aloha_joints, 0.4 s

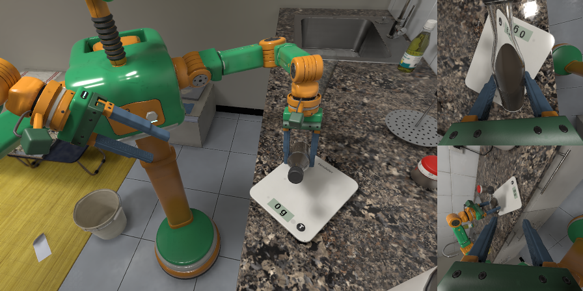R joints 96 32 -48 108 -75 81 94, 335 33 1299, 18 73 -65, -9 -65 -75, 50. L joints -17 92 33 106 -87 90 -23, 350 358 1126, 27 -3 -96, -62 -77 -15, 49. Torso joints 920. Camera 647 57 1597, -65 20 -73, 34 94 -5
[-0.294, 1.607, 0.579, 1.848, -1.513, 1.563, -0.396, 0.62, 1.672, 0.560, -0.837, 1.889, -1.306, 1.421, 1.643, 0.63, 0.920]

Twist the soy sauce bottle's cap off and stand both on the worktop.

[-0.263, 1.413, 0.584, 2.059, -1.626, 1.354, -0.363, 0.49, 1.713, 0.505, -0.873, 1.841, -1.337, 1.448, 1.609, 0.63, 0.920]
